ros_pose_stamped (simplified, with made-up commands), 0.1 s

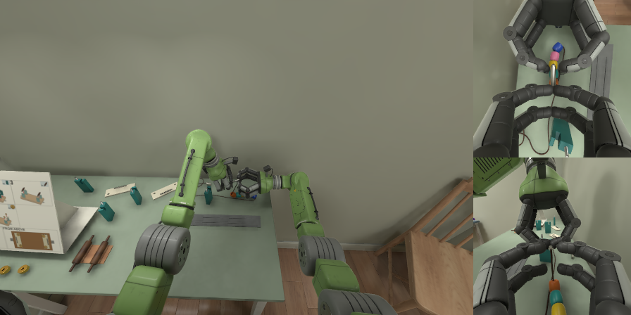R 609 19 102, -1 100 -3, 100 1 0, 15, tips 19 -16 130, 18 15 131, -18 15 131, -18 -15 131. L 608 54 94, 11 -34 -94, -99 -7 -10, 0, tips 18 8 130, 18 -6 130, -18 -6 130, -18 6 130. Base. Camera 119 2 665, 76 2 -66, 3 -100 0
right_pose: {position: {x: 0.6095, y: 0.0185, z: 0.1019}, orientation: {x: -0.503, y: -0.512, z: -0.491, w: 0.495}}
right_gripper: {position: 0.0145}
right_thumb: {thumb_x: 0.0187, thumb_y: -0.0155, thumb_z: 0.1304}
right_index: {index_x: 0.0184, index_y: 0.0150, index_z: 0.1310}
right_middle: {middle_x: -0.0184, middle_y: 0.0147, middle_z: 0.1306}
right_ring: {ring_x: -0.0184, ring_y: -0.0151, ring_z: 0.1306}
left_pose: {position: {x: 0.6077, y: 0.0542, z: 0.0939}, orientation: {x: 0.715, y: -0.676, z: 0.159, w: 0.084}}
left_gripper: {position: 0.0000}
left_thumb: {thumb_x: 0.0184, thumb_y: 0.0076, thumb_z: 0.1299}
left_index: {index_x: 0.0184, index_y: -0.0059, index_z: 0.1303}
left_middle: {middle_x: -0.0184, middle_y: -0.0060, middle_z: 0.1295}
left_ring: {ring_x: -0.0184, ring_y: 0.0056, ring_z: 0.1297}
base: {forward: 0.0000, left: 0.0000, turn_left: 0.000}

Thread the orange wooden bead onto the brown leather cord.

right_pose: {position: {x: 0.6095, y: 0.0187, z: 0.1019}, orientation: {x: -0.503, y: -0.512, z: -0.491, w: 0.494}}
right_gripper: {position: 0.0148}
right_thumb: {thumb_x: 0.0187, thumb_y: -0.0155, thumb_z: 0.1307}
right_index: {index_x: 0.0184, index_y: 0.0152, index_z: 0.1309}
right_ring: {ring_x: -0.0184, ring_y: -0.0152, ring_z: 0.1305}
left_pose: {position: {x: 0.6088, y: 0.0569, z: 0.1020}, orientation: {x: 0.716, y: -0.684, z: 0.140, w: 0.011}}
left_thumb: {thumb_x: 0.0184, thumb_y: 0.0002, thumb_z: 0.1247}
left_index: {index_x: 0.0184, index_y: 0.0075, index_z: 0.1217}
left_middle: {middle_x: -0.0184, middle_y: 0.0070, middle_z: 0.1214}
left_ring: {ring_x: -0.0184, ring_y: -0.0074, ring_z: 0.1216}
